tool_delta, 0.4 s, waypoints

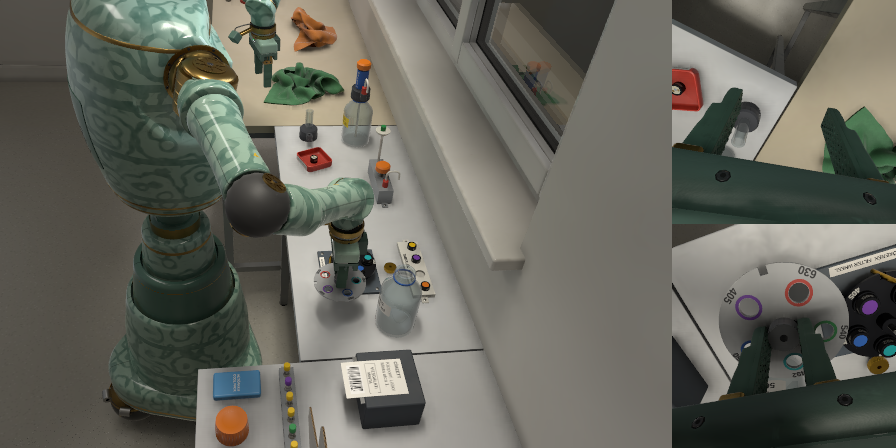R 82 900 861, 1 100 0, -8 0 100, 25. L -140 808 1530, 0 100 1, -38 -1 92, 70. Camera 1004, 5 66 75, 100 -8 0

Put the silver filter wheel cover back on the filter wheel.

R466589496500500500475 L499500500
